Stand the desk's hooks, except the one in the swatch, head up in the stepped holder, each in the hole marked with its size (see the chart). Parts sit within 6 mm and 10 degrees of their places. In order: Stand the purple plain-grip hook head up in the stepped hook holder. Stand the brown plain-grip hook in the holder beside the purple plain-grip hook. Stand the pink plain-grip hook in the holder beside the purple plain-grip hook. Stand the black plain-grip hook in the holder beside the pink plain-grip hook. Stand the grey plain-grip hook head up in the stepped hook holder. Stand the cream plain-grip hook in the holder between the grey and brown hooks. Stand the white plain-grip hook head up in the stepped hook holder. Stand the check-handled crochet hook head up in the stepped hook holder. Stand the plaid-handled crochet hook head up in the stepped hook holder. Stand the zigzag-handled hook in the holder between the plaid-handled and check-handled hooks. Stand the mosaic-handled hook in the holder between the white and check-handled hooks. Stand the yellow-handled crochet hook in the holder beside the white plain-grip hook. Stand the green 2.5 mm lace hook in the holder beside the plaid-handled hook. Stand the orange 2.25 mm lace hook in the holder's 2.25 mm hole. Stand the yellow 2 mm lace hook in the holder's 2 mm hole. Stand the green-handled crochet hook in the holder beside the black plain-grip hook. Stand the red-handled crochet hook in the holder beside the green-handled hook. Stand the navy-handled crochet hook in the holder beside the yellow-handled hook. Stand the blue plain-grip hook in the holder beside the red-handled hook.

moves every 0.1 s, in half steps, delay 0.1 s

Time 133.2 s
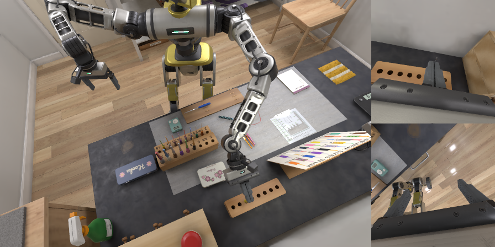C561 R395649385500600500400500507110e359592448 L539679268527551418405500468001e557623371

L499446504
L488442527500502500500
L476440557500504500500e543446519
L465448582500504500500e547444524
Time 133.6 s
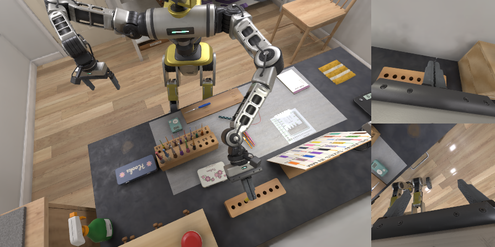C561 R395649385500600500400500507110e359592448 L538667271527551418405500469002e561616373

L459460598500504500500e543454525
L456470604500504500500e536464523
L455476607500504500500e525468519
L455482607500504500500
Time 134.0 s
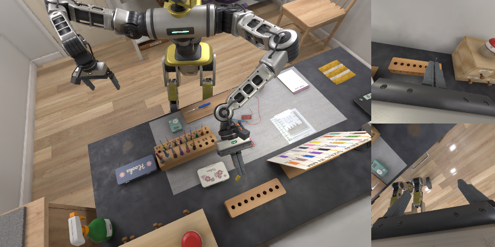C561 R395649385500600500400500507110e359592448 L531659287524550417404499472001e571605378

L455488609
L455492609500504500500e499484504
L453500609e489484498
L453508607502504500500e477492491
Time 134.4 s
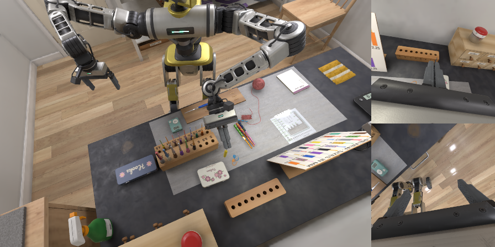C561 R395649385500600500400500507110e359592448 L521655313521550416403499475001e573601380

L453516607502504500500e468500485
L456532604500504500500e456512477
L461548597500504500500e446526471
L469562573500504500500e448538471
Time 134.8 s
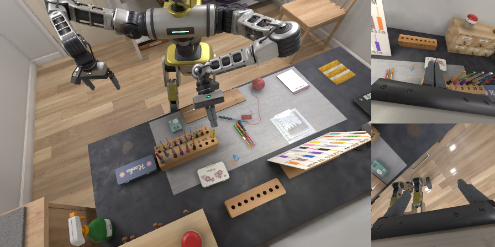C561 R395649385500600500400500507110e359592448 L511658336518550415402500479001e567601377

L478564548e457542475
L489544523502502500500
hold
L500502500500500500500
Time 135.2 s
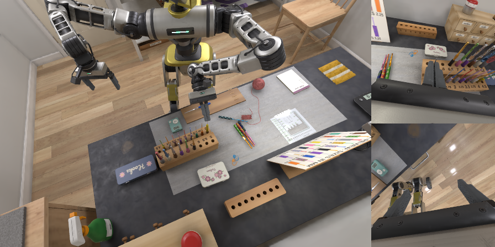C561 R395649385500600500400500507110e360592448 L507669347517550415402500481001e558608373

hold
hold
L500512500
L502524500
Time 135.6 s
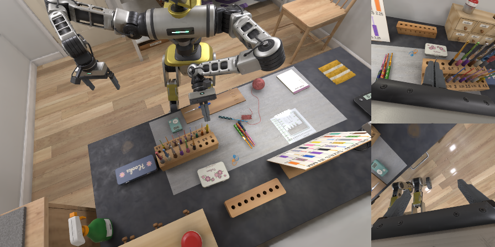C561 R395649385500600500400500507110e359592448 L506669347517550415402500481001e558609373

L502532500
L500534500
L500534500
L500532500e491516496
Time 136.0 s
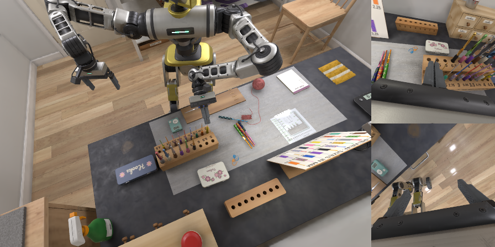C561 R395649385500600500400500507110e359592448 L507676347517550415402500481001e557613372

L500520500
hold
hold
hold
L500500500500502500510
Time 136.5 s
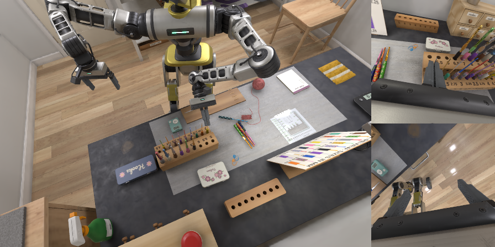C561 R395649385500600500400500507110e360593448 L507680347517550415402500481001e556615371

L500500500500502500509
hold
hold
L500498502
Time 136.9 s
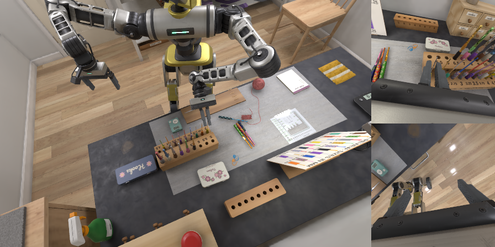C561 R395649385500600500400500507110e360593448 L507680347516550415402500482010e556615371

L499490515502498500500
L498484527506498501500
L514488527523492503500
L539496518543486507500e563472523
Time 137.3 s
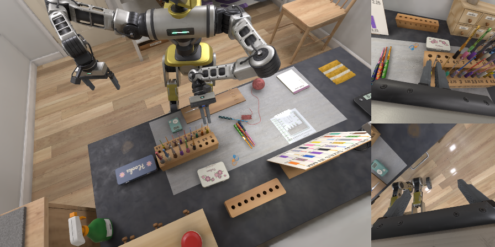C561 R395649385500600500400500507110e360593448 L507678349516551416402500481010e556615371

L560506503553482508500e594472536
L573514487558480509500e605482548
L586524472560480511500e601496555
L594526462560480511500e584502553
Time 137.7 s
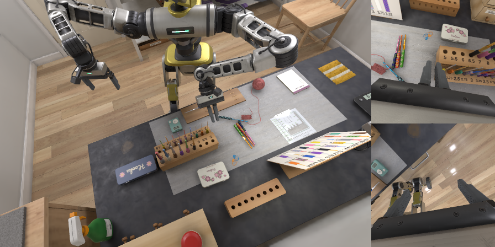C561 R395649385500600500400500507110e359592448 L516678351521575437404503471010e573610378

L597532455560480511500e556510539
L596536452560482511500e529518520
L588536453556484510500
L580534455553484508500
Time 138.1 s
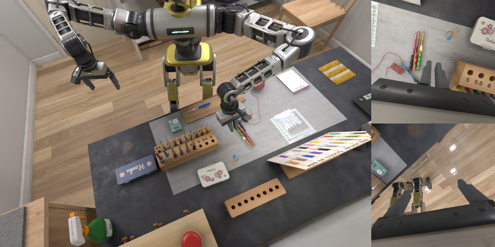C561 R395649385500600500400500507110e359592448 L538685342520597485409512459010e586612386

L565532461549484507500
L554530465545486506500
L539526475540486505500
L529522481536488506500
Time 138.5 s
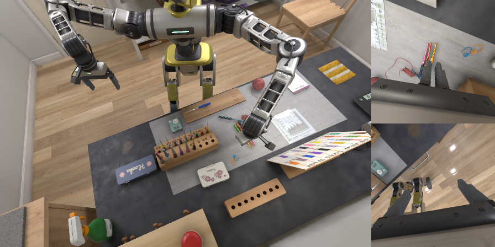C561 R395649385500600500400500507110e359592448 L551691334514597519413521455010e579619381

L518520490530490505500
L511518495521492503500
L506512499513496501500
hold
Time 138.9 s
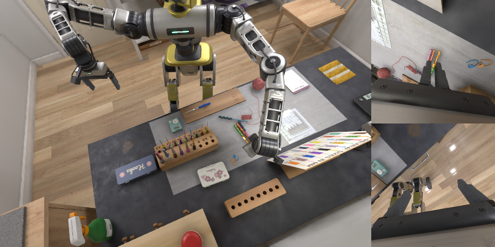C561 R395649385500600500400500507110e359592448 L556697331506589545416529455010e565628374

hold
hold
hold
L497512505498502498500
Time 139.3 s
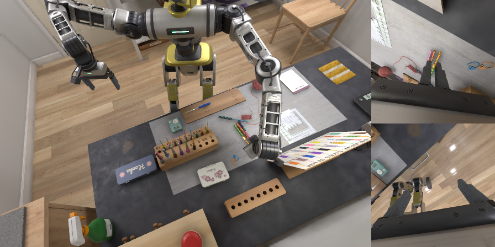C561 R395649385500600500400500507110e359592448 L557697331506588547416530455010e563629374

L492526510495504497500
L491532514497506497500
L489530517498504498500
L490530519
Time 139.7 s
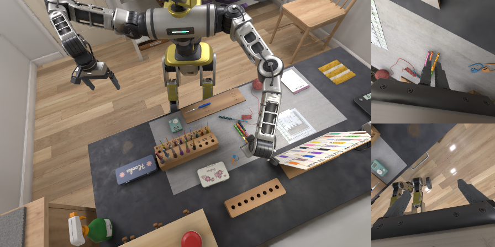C561 R395649385500600500400500507110e359592448 L555701332509589545415530457010e566630375

L491528516e510504506
L492518508499504504500e505500503
L492506502496508509500
L496502499490506521500
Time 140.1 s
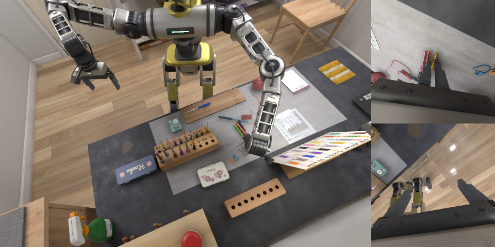C561 R395649385500600500400500507110e359592448 L553707336509590544414528459010e568631376

L500502498486502530500
L502504500485500532500
L500504500486500530500
L500502500492498518500
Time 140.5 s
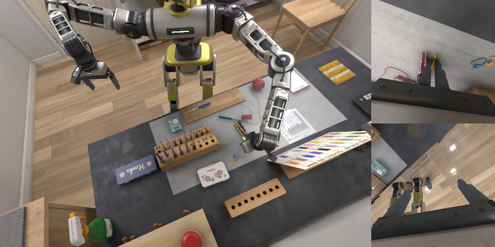C561 R395649385500600500400500507110e359592448 L553708335491593535409506459010e577630380

L500500500497498507490
hold
hold
hold
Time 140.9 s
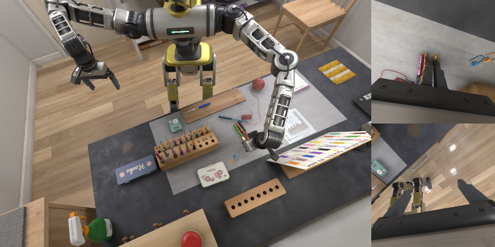C561 R395649385500600500400500507110e359592448 L553708335485593532409500458005e580631382

L500496502
L500478500498502498500
L498454500491502498500
L491430498475502491500e543446527
L481412498460502485500
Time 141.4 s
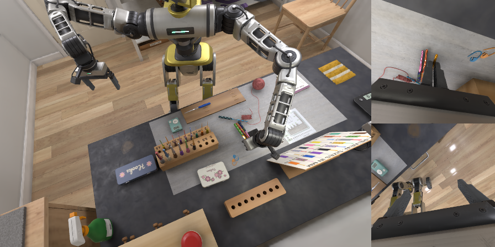C561 R395649385500600500400500507110e359592448 L553703335486594530409500459005e583628384

L463400498448504481500
L444398496444504480500
L427402494442504478500
L416410492442504478500
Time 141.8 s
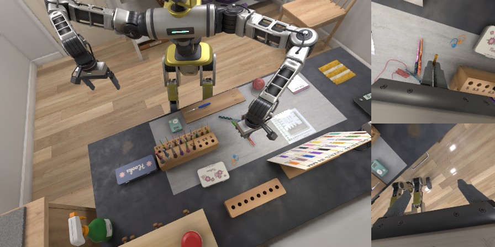C561 R395649385500600500400500507110e359592448 L546683335500600495408498461005e592615391

L408420492442506478500e461454472
L403430489442506478500e437454457
L401444488441504476500
L400458486439504477500
